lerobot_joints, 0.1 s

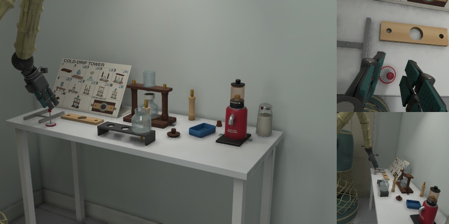R joints 141 -2 51 136 69 39 121, 486 134 105, 44 17 -88, 38 -93 1, 37. Torso joints 510. Camera 122 -1739 631, 43 85 -30, 89 -45 0
{"j1.pos": 141.0, "j2.pos": -1.7, "j3.pos": 51.1, "j4.pos": 135.9, "j5.pos": 68.9, "j6.pos": 38.6, "j7.pos": 121.3, "grip.pos": 33, "t1.pos": 509.8}

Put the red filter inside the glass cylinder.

{"j1.pos": 139.5, "j2.pos": -2.2, "j3.pos": 50.6, "j4.pos": 135.2, "j5.pos": 67.0, "j6.pos": 39.1, "j7.pos": 122.3, "grip.pos": 33, "t1.pos": 509.9}
